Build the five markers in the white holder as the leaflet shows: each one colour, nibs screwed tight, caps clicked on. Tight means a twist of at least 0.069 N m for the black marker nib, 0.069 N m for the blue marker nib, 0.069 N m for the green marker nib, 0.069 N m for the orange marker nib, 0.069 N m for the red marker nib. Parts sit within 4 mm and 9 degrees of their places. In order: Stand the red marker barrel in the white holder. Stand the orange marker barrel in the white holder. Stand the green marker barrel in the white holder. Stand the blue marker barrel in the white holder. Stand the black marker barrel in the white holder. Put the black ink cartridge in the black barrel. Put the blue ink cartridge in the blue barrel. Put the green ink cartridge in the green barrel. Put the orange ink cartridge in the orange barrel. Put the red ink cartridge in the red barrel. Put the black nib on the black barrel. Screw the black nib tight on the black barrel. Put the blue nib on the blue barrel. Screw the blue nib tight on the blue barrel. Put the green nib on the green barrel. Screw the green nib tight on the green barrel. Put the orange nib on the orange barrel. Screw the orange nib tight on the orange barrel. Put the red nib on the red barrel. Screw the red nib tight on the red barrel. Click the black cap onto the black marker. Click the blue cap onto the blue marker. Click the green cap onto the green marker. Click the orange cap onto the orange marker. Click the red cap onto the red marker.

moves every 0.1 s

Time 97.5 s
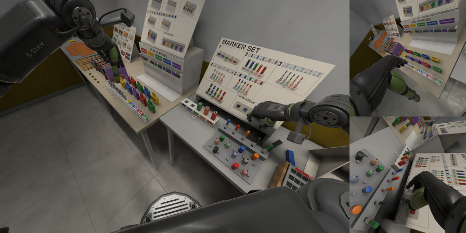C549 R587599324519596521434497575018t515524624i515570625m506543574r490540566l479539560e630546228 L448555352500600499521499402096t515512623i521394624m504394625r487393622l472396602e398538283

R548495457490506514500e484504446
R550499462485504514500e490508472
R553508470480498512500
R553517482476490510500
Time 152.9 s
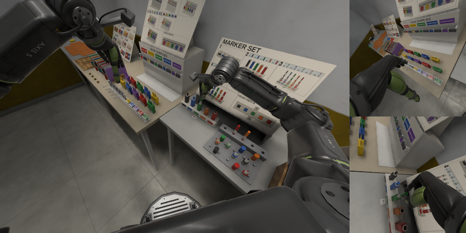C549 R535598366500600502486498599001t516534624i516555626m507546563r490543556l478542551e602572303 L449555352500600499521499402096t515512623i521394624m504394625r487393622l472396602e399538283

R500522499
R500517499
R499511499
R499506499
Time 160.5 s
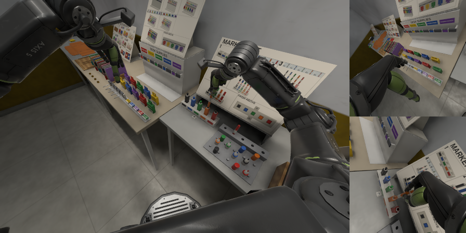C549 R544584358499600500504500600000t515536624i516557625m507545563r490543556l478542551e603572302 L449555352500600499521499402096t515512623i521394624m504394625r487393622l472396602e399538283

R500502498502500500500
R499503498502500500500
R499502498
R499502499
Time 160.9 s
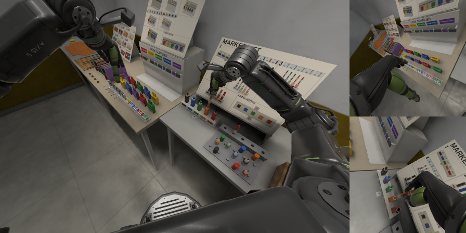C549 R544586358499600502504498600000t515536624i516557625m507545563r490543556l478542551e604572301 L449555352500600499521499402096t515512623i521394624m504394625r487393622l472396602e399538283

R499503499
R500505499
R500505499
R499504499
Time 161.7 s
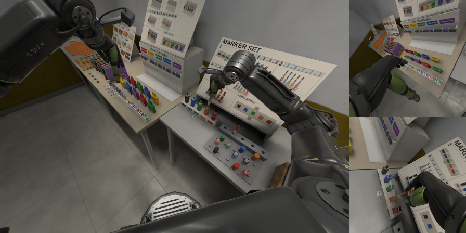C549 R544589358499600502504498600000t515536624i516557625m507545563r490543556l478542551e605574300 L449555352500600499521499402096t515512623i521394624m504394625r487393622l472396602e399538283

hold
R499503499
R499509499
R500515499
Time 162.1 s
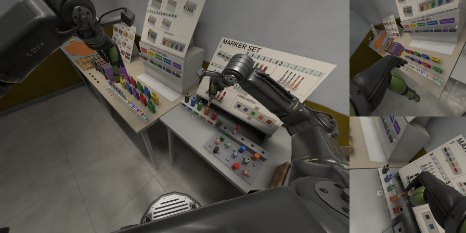C549 R544591358499600502504498600000t515536624i516557625m507545563r490543556l478542551e605575299 L449555352500600499521499402096t515512623i521394624m504394625r487393622l472396602e399538283

R500520499
R499523499
R499523499
R499519499
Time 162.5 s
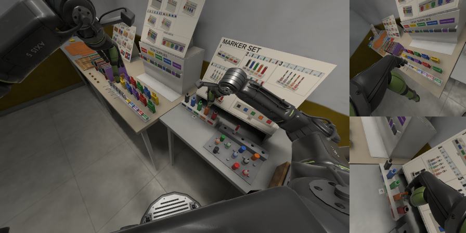C549 R544602358499600502504498600000t515536624i516557625m507545563r490543556l478542551e607578296 L449555352500600499521499402096t515512623i521394624m504394625r487393622l472396602e399538283

R499513499
R500508499
R500504498
R499501498
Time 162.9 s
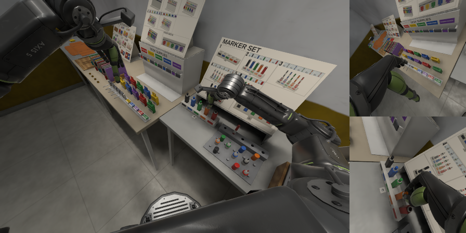C549 R544606357499600502504498600000t515536624i516557625m507545563r490543556l478542551e607580295 L448555352500600499521499402096t515512623i521394624m504394625r487393622l472396602e399538283

hold
hold
Rt502510497l500500499
Rt501505499i501495499
Rt500499500i500501500l500500501
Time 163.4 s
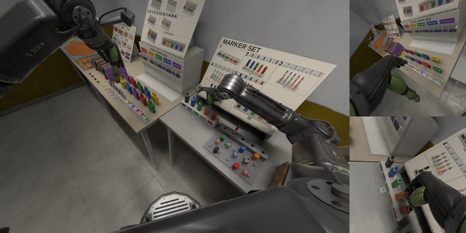C549 R543606357499600502504498600000t515536624i516557625m507545563r490543556l478542551e607580295 L448555352500600499521499402096t515512623i521394624m504394625r487393622l472396602e399538283

Rt500498500i500502500l500500501
Rt500496500i499504500
Rt500493500i499507500m500499503r500498502l501499502
Rr500499503l501499504
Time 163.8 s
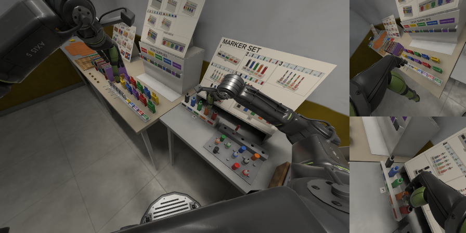C549 R543606357499600502504498600005t515533624i516561625m507545563r490543556l478542552e607580295 L449555352500600499521499402096t515512623i521394624m504394625r487393622l472396602e399538283

R500499499m500499507r500498507l500500504
Rr500500505l500500503
Rr500500502l500500503
Rm499501503r500500502
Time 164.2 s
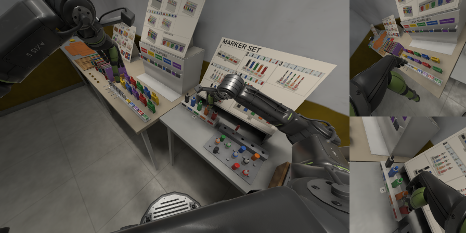C549 R544606357499600502504498600012t515528624i515566625m507544570r490542562l478541557e607580295 L449555352500600499521499402096t515512623i521394624m504394625r487393622l472396602e399538283

R501492497500499500500m499500502
R504482494500496499500m500500502r500500502
R513479485500488499500m500500502r500500502l500499501
R524482473499479500500m500500502
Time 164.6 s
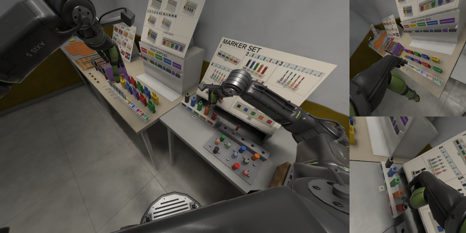C549 R547600354500600502495498600012t515528624i515566625m506544572r490541564l478540558e612576292 L449555352500600499521499402096t515512623i521394624m504394625r487393622l472396602e399537283

R532489464499473500500r500499501
R534494461499471500500r500499501l501499501
R533498462499471500500
R530500465499472500500e517428441
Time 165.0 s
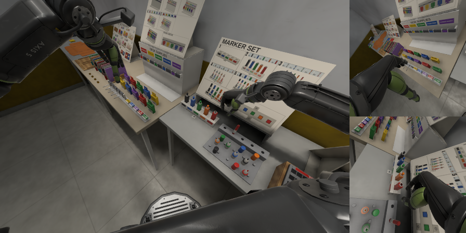C549 R561598339500600501455499589012t515528624i515566625m506544574r490540566l479539559e629552266 L448555352500600499521499402096t515512623i521394624m504394625r487393622l472396602e398538283

R527501469499475500500e504442454
R524502475499480501500e499463466
R519505481499485501500
R512505488500491501500
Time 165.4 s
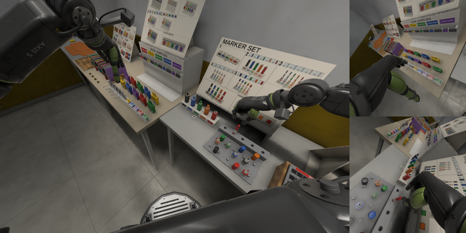C549 R572599328500600500429500571012t515528624i515566625m506544574r490540566l479539560e630534250 L448555352500600499521499402096t515512623i521394624m504394625r487393622l472396602e399538283

R505504494500495500500
hold
hold
hold
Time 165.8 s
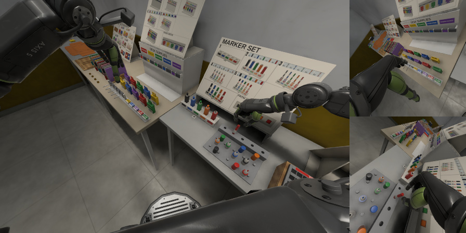C549 R573601327500600500426500568012t515528624i515566625m506544574r490540566l479539560e630534249 L448555352500600499521499402096t515512623i521394624m504394625r487393622l472396602e399538283

hold
hold
R499505498
R499511499
R499512499
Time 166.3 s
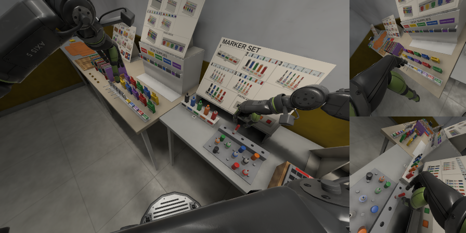C549 R573603327500600500426500568012t515528624i515566625m506544574r490540566l479539560e630534250 L448555352500600499521499402096t515512623i521394624m504394625r487393622l472396602e399538283

R500510499t500505500i500495500
R499506499
R499502499i501494500
Rt500504500i501494500
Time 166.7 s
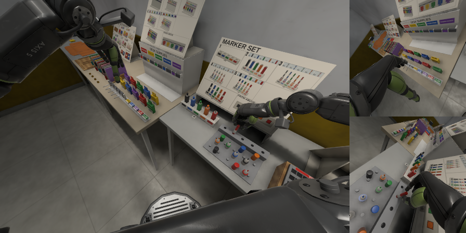C549 R573607327500600500426500568006t515532624i515561626m506544574r490540566l479539560e630535251 L448555352500600499521499402096t515512623i521394624m504394625r487393622l472396602e399538283

Rt500504500i501495500
Rt500504500i500494500
Rt500500499i500498499
Rt501505498i501494497m500500499r500500499l500500499
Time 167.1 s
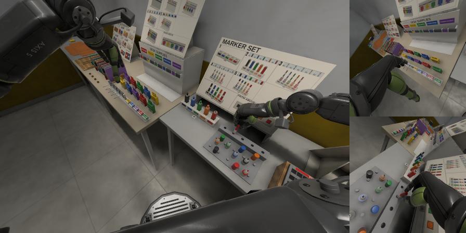C549 R573607327500600500426500568002t515534625i516557626m506544574r490540566l479539560e630535251 L448555352500600499521499402096t515512623i521394624m504394625r487393622l472396602e399538283

Rt501510497i502490496m500500497r500500497l500500497
R499497498t501513496i502489496l501500497
R499486498m500500497r500500497
R499473500500499500500m500500497r500500497l501501497
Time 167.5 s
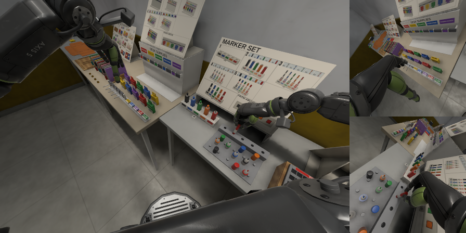C549 R573604326500600500427500568000t515535624i516556625m506544571r490540563l479539557e630534250 L448555352500600499521499402096t515512623i521394624m504394625r487393622l472396602e398538283

R494460505500493500500t501511497m500500497
R489454510500485500500m500500497r500500497
R483462515499477500500m500500497r500500497l500500498
R479475520499471500500
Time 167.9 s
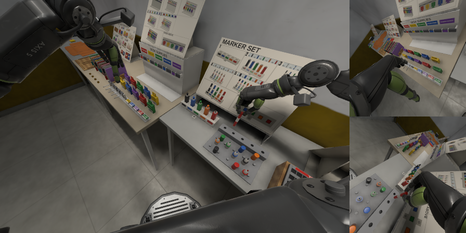C549 R569587331500600500414500551000t515535624i516556625m506544567r491540560l479540554e630543258 L448555352500600499521499402096t515512623i521394624m504394625r487393622l472396602e399538284

R477485523500468500500m500500497r500501498l500501498
R477490524500468500500e469554569
R476494523500468499500
R476495521500469499500m500501498r499501499l500501499
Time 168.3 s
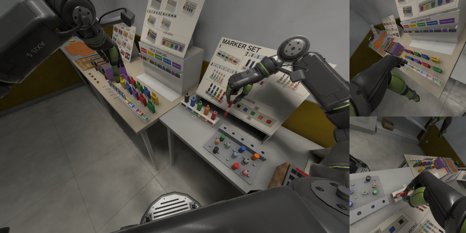C549 R559583342499600500400499505000t515535624i516556625m506544564r491541558l479541552e618566286 L448555352500600499521499402096t515512623i521394624m504394625r487393622l472396602e398538283

R480497517500473499500
R485500513501479499500
R491502508501487500500r500501499
R495503503500494500500e493498507
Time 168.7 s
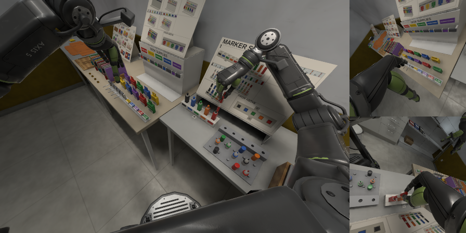C549 R553583348500600500404500474000t515535624i516556625m506545563r490542557l478542551e606569301 L448555352500600499521499402096t515512623i521394624m504394625r487393622l472396602e399538283

R498502500500498500500e499496502
hold
R499499499
hold
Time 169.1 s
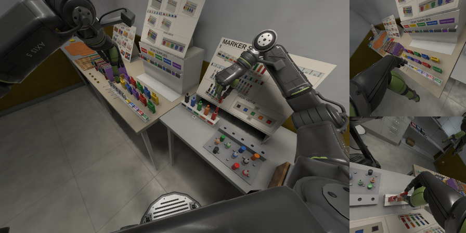C549 R552584349499600500404499470000t515535624i516556625m506545563r490542556l478542551e606568301 L449555352500600499521499402096t515512623i521394624m504394625r487393622l472396602e399538283

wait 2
R499499499
R499501499
R498502500
R499502500
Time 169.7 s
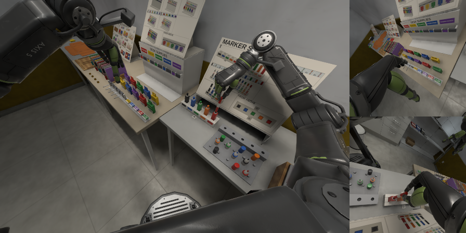C549 R552585349499600500404499471000t515535624i516556625m506545563r490542556l478542551e606568301 L448555352500600499521499402096t515512623i521394624m504394625r487393622l472396602e399538283

R499502499
R499503498
R499504498
R500504499
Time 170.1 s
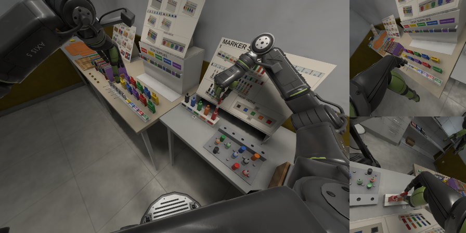C549 R551586349499600500404499471000t515535624i516556625m506545563r490542556l478542551e606569301 L448555352500600499521499402096t515512623i521394624m504394625r487393622l472396602e399538283

R499498499
R499498499
hold
hold
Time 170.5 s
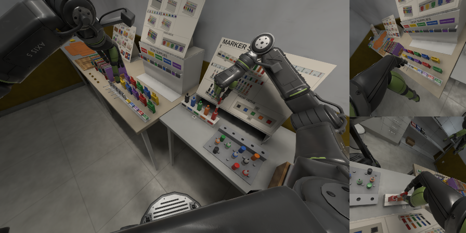C549 R551586349499600500404499471000t515535624i516556625m506545563r490542556l478542551e606569301 L449555352500600499521499402096t515512623i521394624m504394625r487393622l472396602e399538283

hold
hold
R500496499
R500493499
R499493499
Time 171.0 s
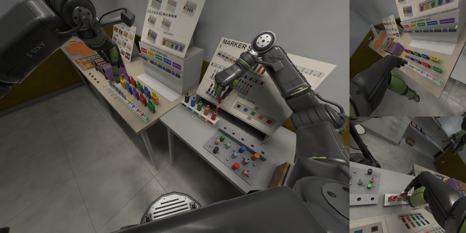C549 R552585349499600500404499471000t515535624i516556625m506545563r490542556l478542551e606568301 L449555352500600499521499402096t515512623i521394624m504394625r487393622l472396602e399538283

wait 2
R499498498
hold
Rt502511496r500501499
hold
